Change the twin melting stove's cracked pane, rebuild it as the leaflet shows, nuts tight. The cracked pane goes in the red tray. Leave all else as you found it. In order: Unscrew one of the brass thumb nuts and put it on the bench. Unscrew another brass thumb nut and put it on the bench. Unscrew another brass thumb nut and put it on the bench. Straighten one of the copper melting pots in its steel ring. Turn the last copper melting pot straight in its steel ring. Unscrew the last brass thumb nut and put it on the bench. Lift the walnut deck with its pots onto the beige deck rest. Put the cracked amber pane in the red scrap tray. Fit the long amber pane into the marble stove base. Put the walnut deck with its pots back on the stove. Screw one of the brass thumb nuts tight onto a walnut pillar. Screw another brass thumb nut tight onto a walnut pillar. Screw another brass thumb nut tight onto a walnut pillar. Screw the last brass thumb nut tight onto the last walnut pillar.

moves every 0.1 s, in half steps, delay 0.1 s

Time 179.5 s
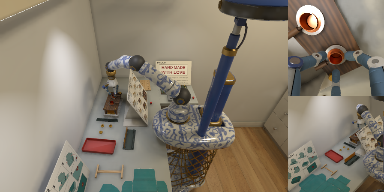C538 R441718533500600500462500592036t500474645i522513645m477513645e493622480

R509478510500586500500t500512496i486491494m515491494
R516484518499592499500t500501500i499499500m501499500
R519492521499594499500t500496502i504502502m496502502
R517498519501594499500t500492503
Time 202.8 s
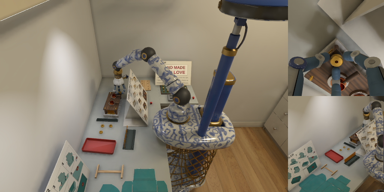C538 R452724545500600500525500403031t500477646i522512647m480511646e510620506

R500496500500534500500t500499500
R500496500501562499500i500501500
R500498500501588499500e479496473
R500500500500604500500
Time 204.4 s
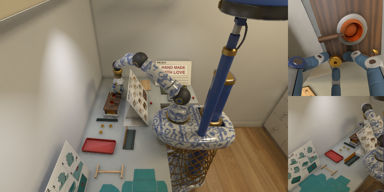C538 R452723545500600500439500579033t500476646i521513646m479512646e497622489

R500500500500608500500
R500500500500608500500
R500500500501608499500
R500500500501608499500
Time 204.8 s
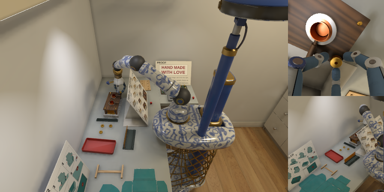C538 R452723545500600500518500598033t500476646i521513646m479512646e493625485

R501500501500608500500
R501500501500608500500
R501500499500608500500
R499500499501596499500
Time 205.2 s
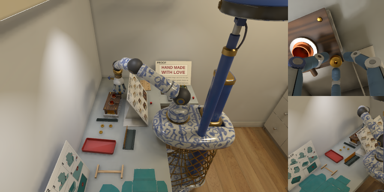C538 R452723545500600500585500553033t500476646i521513646m479512646e490628481

R500502500501574499500
R500502500500546500500t500505500i496497500m504497500
R501500501500520500500t500510500i491494500m509495500
Rt500502500i496498499m504498499
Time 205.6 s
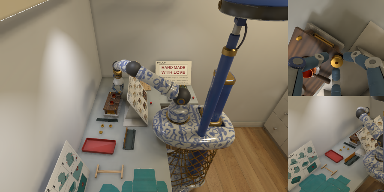C538 R452724545500600500600500499031t500477646i521512646m480512646e488631478

Rt500500501i499500500m501499500
Rt500502499i497498498m504498498
Rt500507498i492496497m508495497
Rt500509496i488493494m512493494
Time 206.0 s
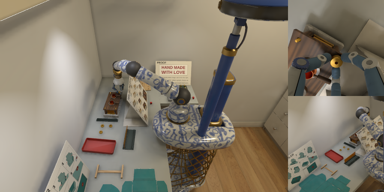C538 R452724545500600500600500497023t500481647i517510646m483510647e488631478

Rt500506497i492495496m509495496
R500500500500486500500t500505498
R500500500500464500500i492496497e500498500
R500498500500438500500m509496496
R500500500500412500500m510496496
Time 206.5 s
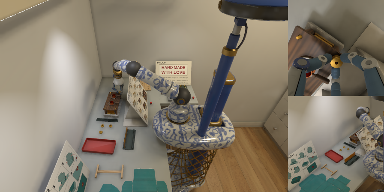C538 R452724545500600500600500510020t500482646i516509646m483509646e488631479

R500500500499398501500t500506497i491494495m511496495
R500500500499392501500t500507497i490493495m512495495
R500500500500392500500t500508497
R500500500500392500500m513495494
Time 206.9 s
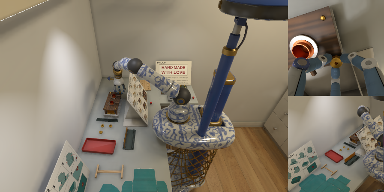C538 R452724545500600500567500574020t500483646i515509646m483508646e490627482

R500498500499390501500m513496494
R499500501499392501500e515490516
R499500501500392500500
R497500500500392500500
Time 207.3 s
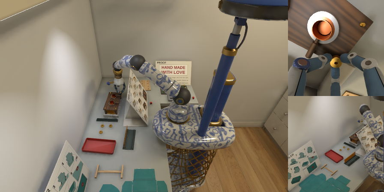C538 R452724545500600500491500600020t500482646i515509646m483508646e494624486

R499500501499392501500
R500500500499390501500
R497500500500392500500
R497500500500392500500
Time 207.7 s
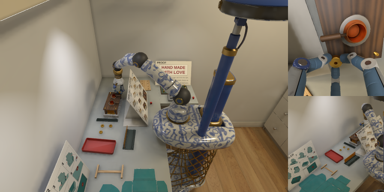C538 R452724545500600500420500560020t500482647i515509646m484508646e498621491

R497500500499392501500
R497500500499392501500
R497500500500392500500t500509496i492494496m512497495
R497500500500392500500
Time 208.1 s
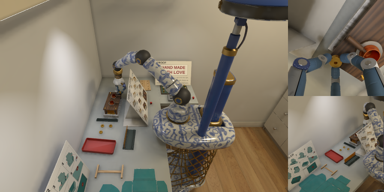C538 R452724545500600500402500481020t500482647i515508646m484508646e502620496

R497500500499392501500
R499500499499392501500e515498516
R499500499500392500500i489494495
R499500499500392500500
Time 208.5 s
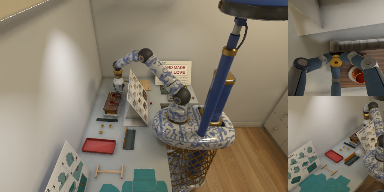C538 R452724545500600500448500415020t500482647i517508647m485509646e506619501

R499500499499404501500
R499500499499426501500
R499498499500454500500i487496494m509494496
R499492499500480500500
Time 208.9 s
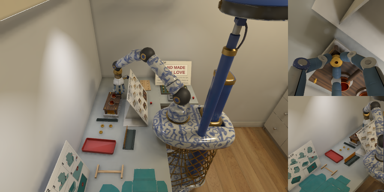C538 R452724545500600500516500401020t500482646i518507647m486510646e509620505

hold
R500496500
hold
hold
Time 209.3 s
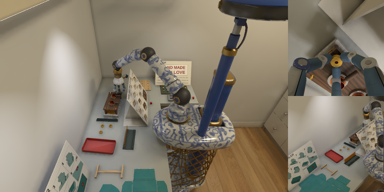C538 R452723545500600500526500403020t500483646i517508647m485510646e510619505

R499476499500504500500
R496458493500508500500
R484466461500524500500i487496494m509493495
R468482424500540500500
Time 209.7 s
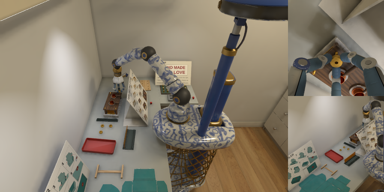C538 R451718544500600500522500403020t500483646i517508647m485509647e510617504

R459492405500546500500
R459498403500546500500m511495494
R463500401500544500500
R471500398500544500500
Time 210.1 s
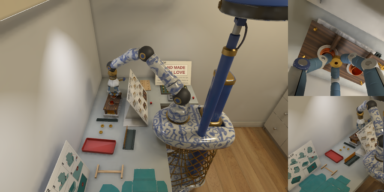C538 R443716526500600500490500401020t500483646i515510646m483508647e506613493

R484498397500546500500
R498498395499546499500i490493495m512496495
R502498394499544499500
R506500396500544500500
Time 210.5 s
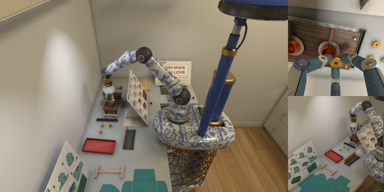C538 R439716503500600501456500410020t500483646i515510646m483508646e503608479

R506500396500544500500
R506498396497544500500
R505500394499544499500
R505502394499546499500
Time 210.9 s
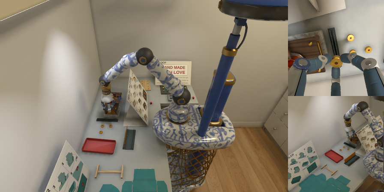C538 R440716479500600500429500430020t500483646i515509646m484509646e504604466

R506512398500548500500
R505528410500550500500e492510437
R505562442500550500500e475528450
R502590475500548500500e461544471
